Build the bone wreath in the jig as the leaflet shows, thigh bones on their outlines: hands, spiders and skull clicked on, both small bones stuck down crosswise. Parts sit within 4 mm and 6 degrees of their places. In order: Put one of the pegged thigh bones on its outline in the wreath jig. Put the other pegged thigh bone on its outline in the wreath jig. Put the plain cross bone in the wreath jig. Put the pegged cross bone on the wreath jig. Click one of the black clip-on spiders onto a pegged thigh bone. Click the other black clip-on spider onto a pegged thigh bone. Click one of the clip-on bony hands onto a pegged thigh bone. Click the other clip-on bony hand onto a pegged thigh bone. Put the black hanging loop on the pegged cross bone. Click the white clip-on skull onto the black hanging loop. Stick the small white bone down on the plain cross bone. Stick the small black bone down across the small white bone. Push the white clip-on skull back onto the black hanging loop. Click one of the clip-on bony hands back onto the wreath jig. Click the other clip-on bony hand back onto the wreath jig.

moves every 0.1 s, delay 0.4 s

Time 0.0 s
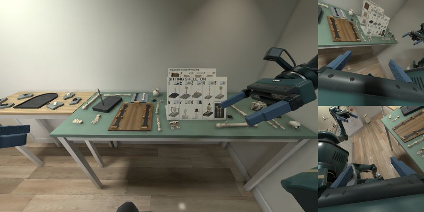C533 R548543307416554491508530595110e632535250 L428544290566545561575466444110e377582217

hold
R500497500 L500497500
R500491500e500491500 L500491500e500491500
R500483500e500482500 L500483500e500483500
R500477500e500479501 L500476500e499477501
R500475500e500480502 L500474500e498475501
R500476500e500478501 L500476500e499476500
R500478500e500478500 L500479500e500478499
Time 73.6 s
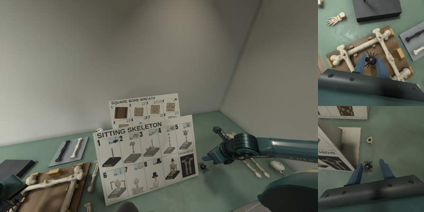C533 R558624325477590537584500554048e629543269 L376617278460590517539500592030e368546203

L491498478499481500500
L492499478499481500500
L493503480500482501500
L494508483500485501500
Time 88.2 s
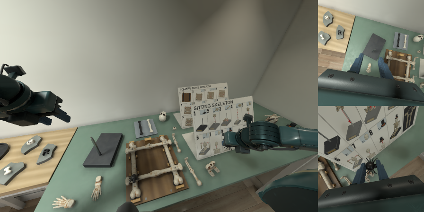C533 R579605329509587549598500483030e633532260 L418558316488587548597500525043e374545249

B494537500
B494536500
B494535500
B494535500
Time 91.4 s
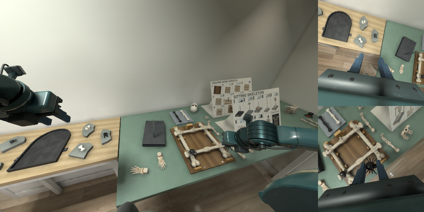C533 R579606330511587549597500477030e630533260 L418558316488587549597500525043e372545248

R507507512499518501500
R507507512499518501500
R507508511499518501500
R507508510499518501500
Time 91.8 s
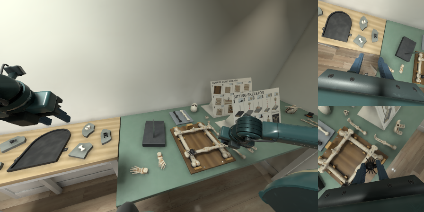C533 R583609335522588542588500453030e629540267 L418558316488587548597500525043e372545248

R506507511499517501500
R506508511499517501500
R506513510499516500500
R505517508499513500500
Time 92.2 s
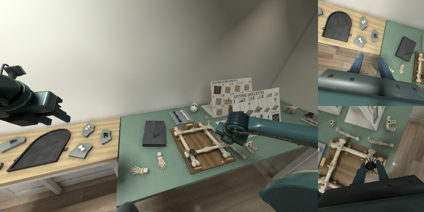C533 R586613340531589534572501431030e627548275 L418558316488587548597500525043e372545248

R502517504500508500500
R501514501
R500509500
R500504500
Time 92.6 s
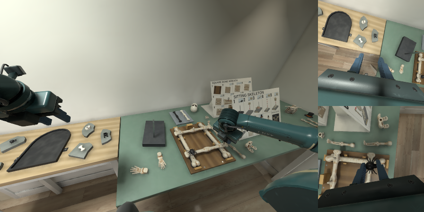C533 R588617344537590523553500415030e623555281 L418558316488587548597500525043e372545248

hold
hold
R502506503500500501500
R504512504
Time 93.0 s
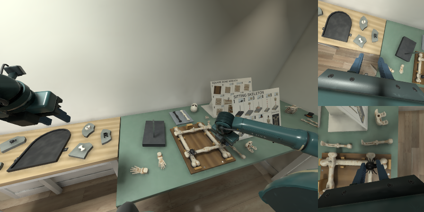C533 R589622345538590522549500413030e621558283 L418558316488587548597500525043e372545248

R503512503500500501500
R501509501
R500507500
R500507500
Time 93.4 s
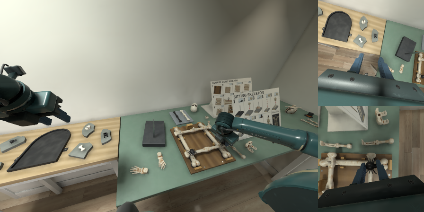C533 R589624346538590522549500413030e621559283 L418558316488587548597500525043e372545248

R500505500
hold
R500503500
hold
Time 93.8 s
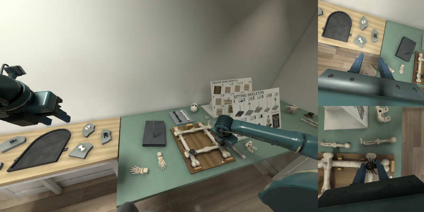C533 R590628346537590522549501413030e621560283 L418558316488587548597500525043e372545248

hold
R501507501
R502510501
R502515502
R503519502
R503520502
hold
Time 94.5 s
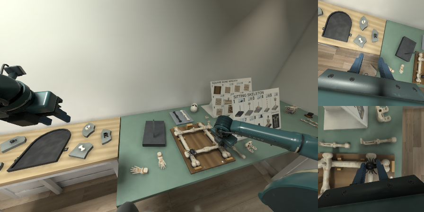C533 R590629347538590522549501413030e621561284 L418558316488587549597499525043e373545248

hold
R502511501
R500503501
R500500500
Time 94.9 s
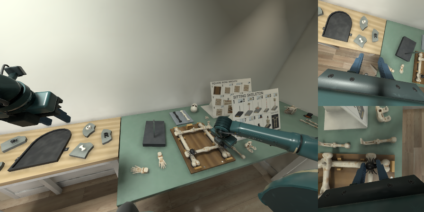C533 R591629348538590523549501413030e621561285 L418558316488586549597499525043e373545249

R500497501
R500496501
hold
R499498500
hold
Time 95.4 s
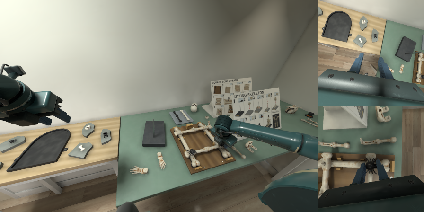C533 R590628346538590521549500413030e621560283 L418558316488587548597500525043e372545248

hold
hold
R500501500
R500503500
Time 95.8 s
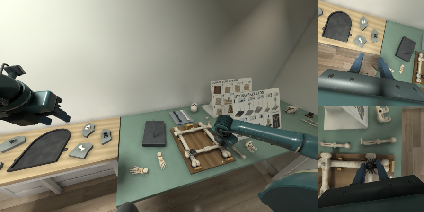C533 R590628346538590522549500413030e621560283 L418558316488587548597500525043e372544248

R500504500
R500503500500500500516
R500502500
hold
hold
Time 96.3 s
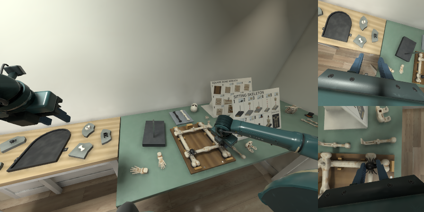C533 R590628347537590522549500413030e621560283 L418558316488587548597500525043e372545248

hold
hold
R500486500
R497472500500499500500
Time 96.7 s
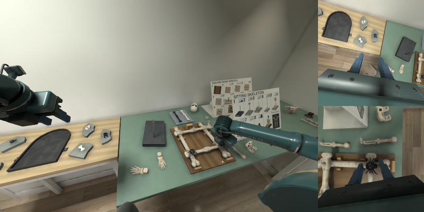C533 R590629347537590522549500413046e621561283 L418558316488587548597500525043e372545248

R487468499501494500500
R475474498501489500500
R465487498501485500500
R459499498500483499500e490508514
R457504498500482499500e488511515
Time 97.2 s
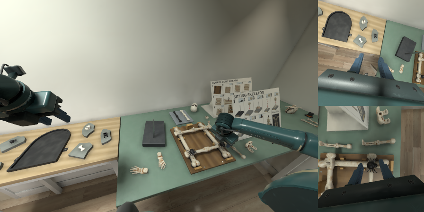C533 R589623347537590522550501413046e621559283 L418558316488587548597500525043e372545248

R457504498501482500500
R457505497501482500500
R457505497501482499500
R457504498501482499500
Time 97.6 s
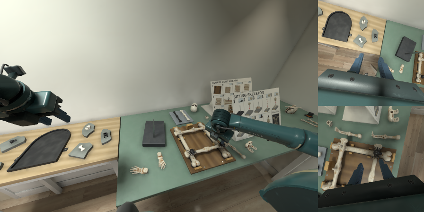C533 R575617345532590530567501426046e619560286 L418558316488587548597500525043e372545248

R456504497501482500497
R456504497501482500500
R457505497501482500500
R457505497501482500500
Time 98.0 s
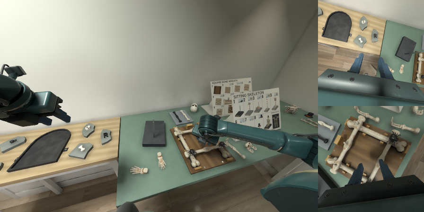C533 R557618344523589539584502446046e613566292 L418558316488587548597500525043e372545248

R456504496501482500500
R456504496501482499500e476508515
R457504496500482499500e476506515
R457504496500482500500e476506513
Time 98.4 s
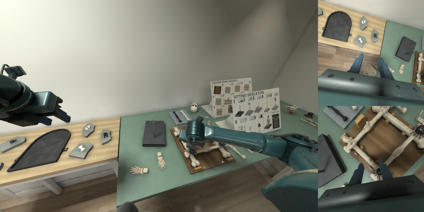C533 R538620343512588546596502471043e604573298 L418558316488587548597500525043e372545248

R457504496501482500500
R461504496501484500500
R468503496501487500500
R478502498500491500500
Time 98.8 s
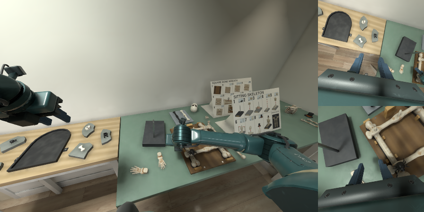C533 R519622341501587549600501497043e594577304 L418558316488587548597500525043e372545248

R487501499500494500500
R493501499
R497500499500499500500
R499500500
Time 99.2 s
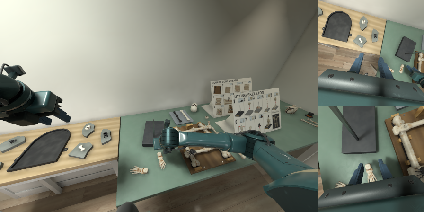C533 R503623339489587549598500521043e584579309 L418558316488587548597500525043e372545248

hold
hold
hold
R501514499
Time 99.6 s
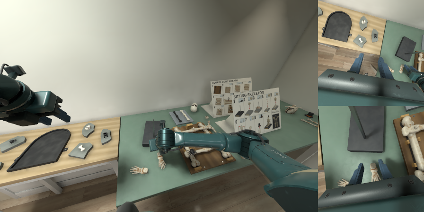C533 R499623338487587548596500526043e581580309 L418558316488587548597500525043e372545248

R501527499501499500500
R501531500
R501527500
R500521500
R500516499
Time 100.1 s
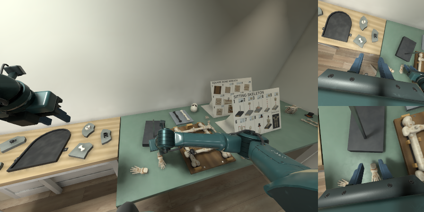C533 R499625338487587548596500526043e581581309 L418558316488587548597500525043e372545248

R500509499
hold
hold
R500500500500500500460
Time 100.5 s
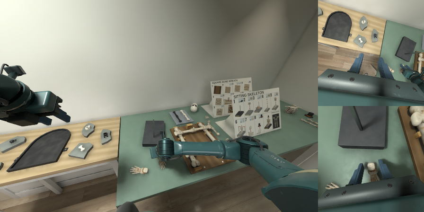C533 R499637338486586548596500527043e581585306 L418558316488587548597500525043e372545248

R500500501500500500460
R500500501500500500462
hold
hold
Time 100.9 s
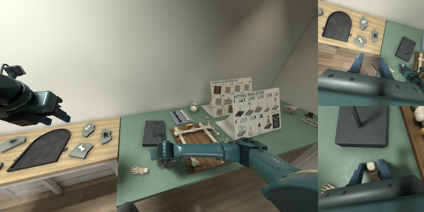C533 R499640338486586548596500527043e581586305 L418558316488587548597500525043e372545248

hold
hold
hold
R500485500
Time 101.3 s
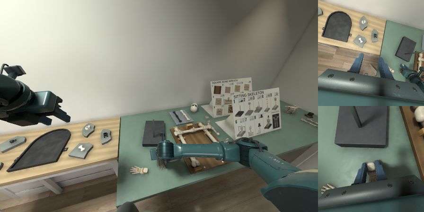C533 R499640338486586548596500527024e581586305 L418558316488587548597500525043e372545248

R501470501
R507462506e507481509
R514463513
R524472524
R533484533
R538489537
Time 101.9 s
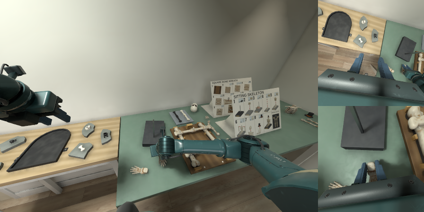C533 R500631338486586549596500527024e582584307 L418558316488587548597500525043e372545248

R538489537500500501500
R538490537
R537491537
R533496533
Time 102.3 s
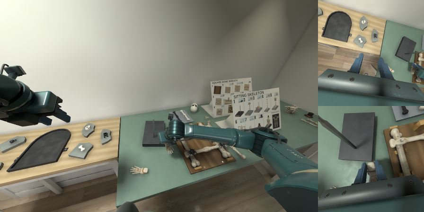C533 R511621350486586548596500527024e590575308 L418558316488587548597500525043e372545248

R527503526
R516510515
R506513505
R501510500
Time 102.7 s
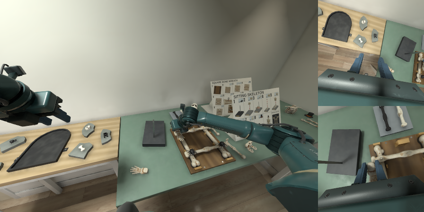C533 R527617366486586549596500527024e600568304 L418558316488587548597500525043e372545248

R500505500
hold
hold
R499500500499500500500
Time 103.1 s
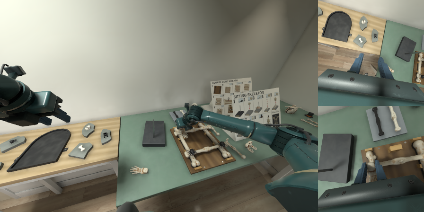C533 R532621372486586549596500527024e602568303 L418558316488587548597500525043e372545248

hold
R500499500
hold
hold
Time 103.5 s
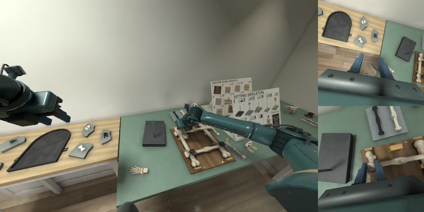C533 R532622372486586549596500527024e602568302 L418558316488587548597500525043e372545248

R501505500e501498500
R501510500500501501500
R500510500
R500509500
R500507500
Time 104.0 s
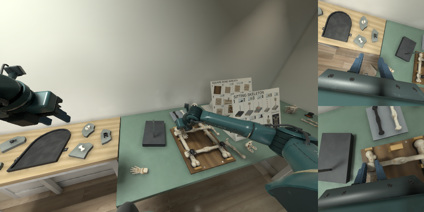C533 R532622372486587548596501527024e602568303 L418558316488587548597500525043e372545248

R500506500
R500504500
R500502500
hold
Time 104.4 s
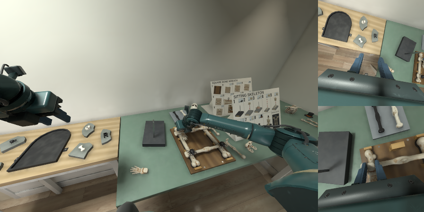C533 R533626372486586548596501526024e602569302 L418558316488587548597500525043e372545248

hold
R500505501
R500509502
R500514503
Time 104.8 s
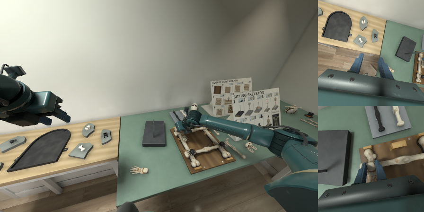C533 R532627372485586548596501527024e601570302 L418558316488587548597500525043e372545248

R500518504
R500518504
R500518504
hold
hold
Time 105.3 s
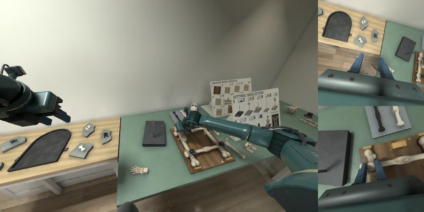C533 R532628373485586549596501527024e601570303 L418558316488586549597499525043e372545249

R501510502
R501503500
R501499499
R501497500
R500496500
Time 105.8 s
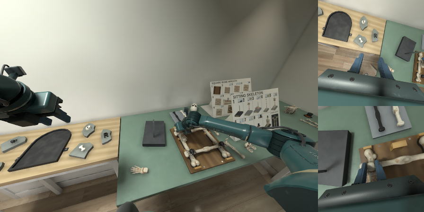C533 R532628373485586549596501526024e601571304 L418558316488586549597499525043e372545249

R500496500
hold
hold
hold
